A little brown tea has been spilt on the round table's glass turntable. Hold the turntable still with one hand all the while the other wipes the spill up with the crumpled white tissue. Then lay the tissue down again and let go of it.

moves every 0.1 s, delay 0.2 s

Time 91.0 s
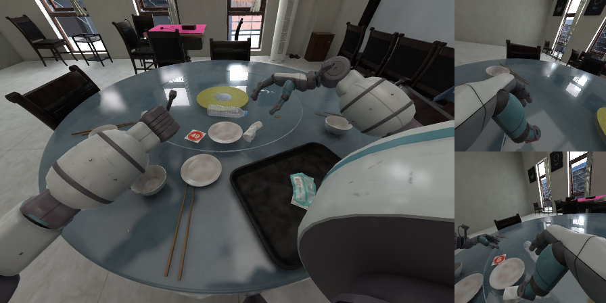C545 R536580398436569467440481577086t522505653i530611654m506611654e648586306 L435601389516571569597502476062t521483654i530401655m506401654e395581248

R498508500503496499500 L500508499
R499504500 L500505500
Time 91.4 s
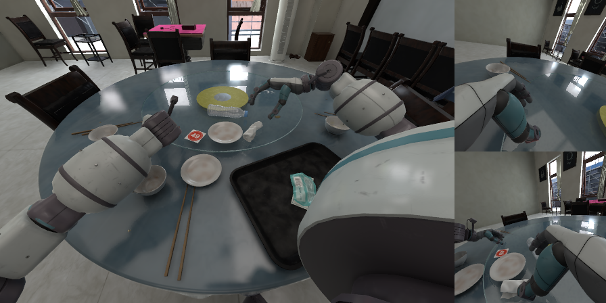C545 R535584397440572465433479571086t521505653i530611654m506611654e647586309 L435605389516571569597502476062t521483654i530401655m506401654e396584247

hold
L500503500
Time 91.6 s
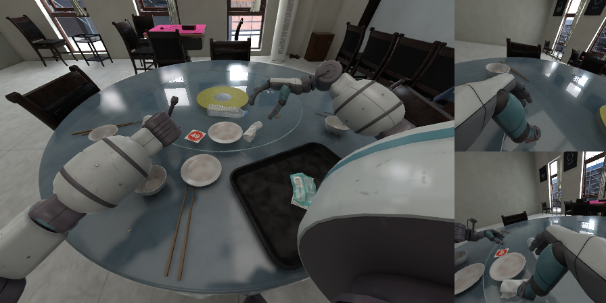C545 R535584398440572465433479571086t522505653i530611654m506611654e646587310 L435605389516571569597502476062t521483654i530401655m506401654e396584247

L500506500
L500508500
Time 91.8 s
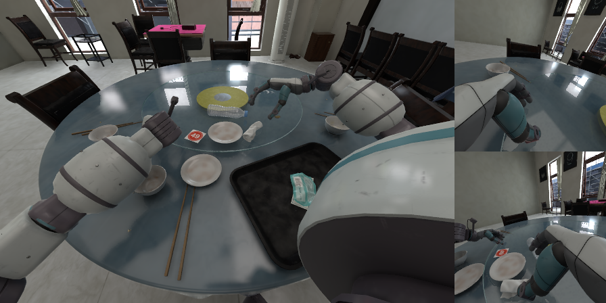C545 R535584398440572465433479571086t522505653i530611654m506611654e646587309 L435605389515571569597502476062t521483654i530401655m506401654e396584247

L500509500e499500499
Lm498500501e499500500
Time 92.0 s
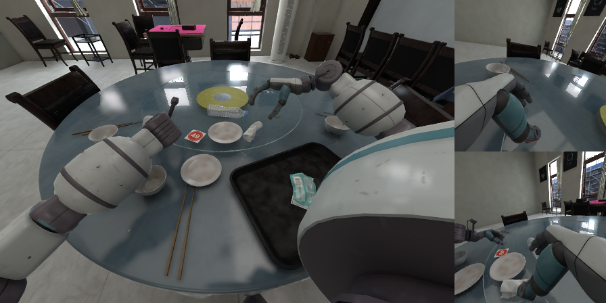C545 R535584398440572465433479571086t522505653i530611654m506611654e646587310 L435605389515570569597503476062t521483654i530401655m507401654e396585247

hold
hold
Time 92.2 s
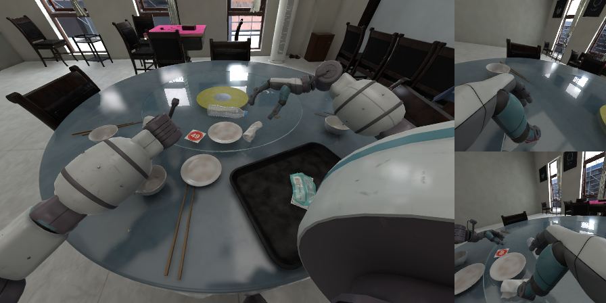C545 R535584398440572465433479571086t522505653i530611654m506611654e646587310 L435605389515570570597504476062t521483654i530401655m508401654e396584247

Lm497500502
R499502501t500501500i500497500m500498500 Lm496500502
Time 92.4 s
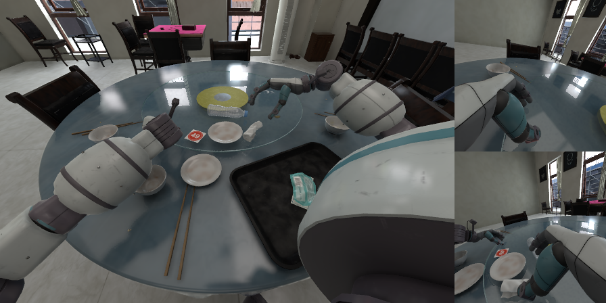C545 R535584398440572465433479571086t522505653i530611654m506611654e646587310 L435605389514570570597504476062t521483654i530401655m508401654e395584247

R497510500t500504500i500494500m500495500e501498499
R494520499i500493500 Lm496499501
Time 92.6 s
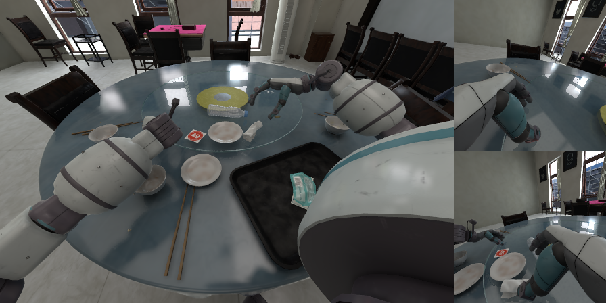C545 R535584398440572465433479571086t521505653i530611654m506611654e646587310 L435605389514570570597504476062t521483654i530401655m507401654e395584247

R492528499t500504500i500494500m500495500 L499509501m496499501
R492531499t500504500i500494500m500495500
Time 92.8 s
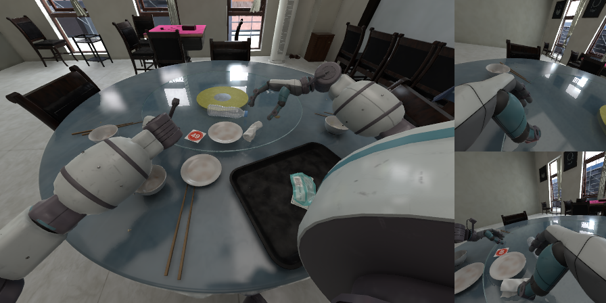C545 R534588397440572465433479571079t522508653i530606654m506608654e646587309 L435605389514570570597504476062t521483654i530401655m506402654e395584247

R494530499i500494501m500495500
R496526500t500504500i500494501m500495500
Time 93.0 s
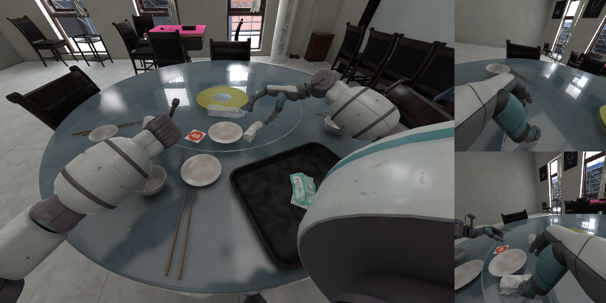C545 R532593397440572465433479571075t522509653i530604654m506606654e646588309 L435605389514570570597504476061t521483654i530401655m506402654e395584247

R498519501t500504500i500495500m500495500 Lm496498502
R499513501t500504500i500495500m500495500 L499509501m496497502
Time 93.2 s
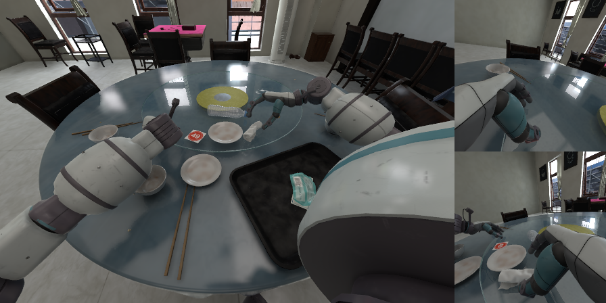C545 R531600396440572465433479571068t522512653i530599655m506602655e645591307 L435605389514570570597504476061t521483654i530401655m506402654e395584247

R499508500t500504500i500494500m500495500
Rt500504500i500495500m500495500
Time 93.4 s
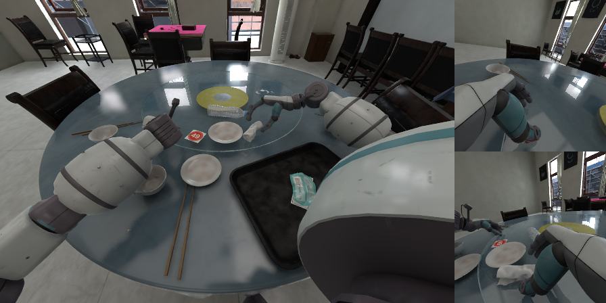C545 R531603396440572465433479571063t522514653i530596655m506599655e645592306 L435605389514570570597504476061t521483654i530401655m506402654e395584247

Rt500504500i500494500m500495500
Rt500505500i500494500m500495500 Lm497496502
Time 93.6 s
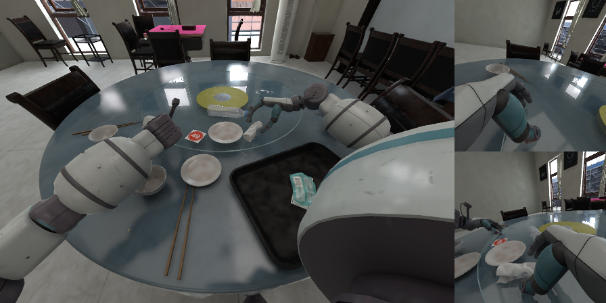C545 R531604396440572465433479571059t522516653i530593655m506596655e645592306 L435605389514570570597504476061t521483654i530401655m505402654e395584248

Rt500505500i500494500m500495500
Rt500505500i500494500m500495500
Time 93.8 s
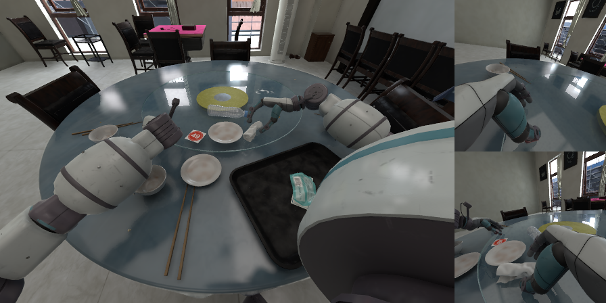C545 R531604396440572465433479571053t522518653i530590655m506593655e645592306 L435605389514570570597504476061t521483654i530401655m505402654e395584248

R499501502t500505500i500494500m500495500
R499501503t500505500i500494500m500495500 Lm497495502
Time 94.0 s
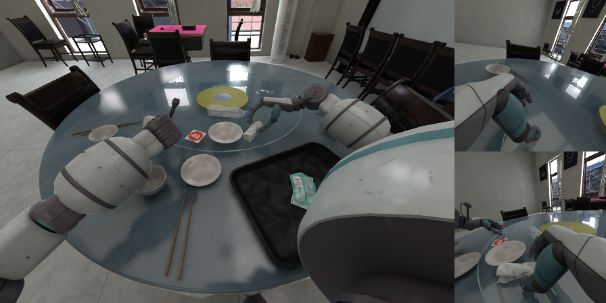C545 R531603396440572465433479571046t522521653i530586655m506590655e645592306 L435605389514570570597504476061t521483654i530401655m505402654e395584248

Rt500505500i500494500m500495500
Rt500505500i500494500m500495500 Lm497495501
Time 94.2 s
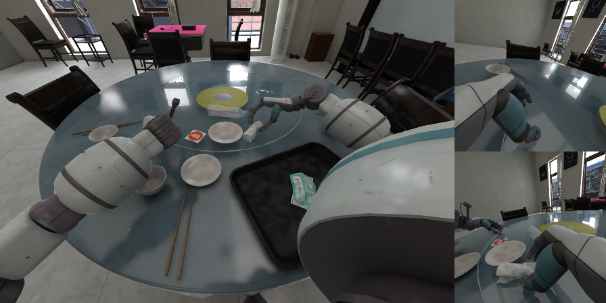C545 R531603396440572465433479571039t522525653i530581655m506586655e645592306 L435605389514570570597504476061t521483654i530401655m505402654e395584248

Rt499506500i500494500m500495500
Rt499506500i500494500m500495500
